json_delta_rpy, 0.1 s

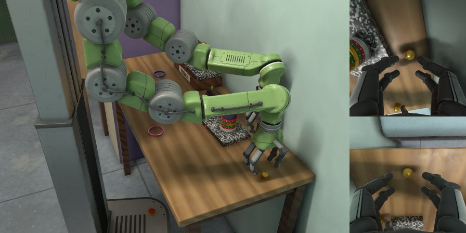R 532 -197 841, 0 0 -100, -95 -32 0, 61, tips 18 -39 146, 18 39 146, -18 39 146, -18 -39 146. L 576 -9 841, 0 0 -100, 100 -1 0, 37, tips 19 27 146, 18 -27 147, -18 -26 147, -18 26 147. Base. Camera 202 -999 1617, 5 82 -58, 100 -7 -2

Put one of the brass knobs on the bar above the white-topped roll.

{"right": {"position": {"x": -0.5, "y": 0.2, "z": 0.1}}}
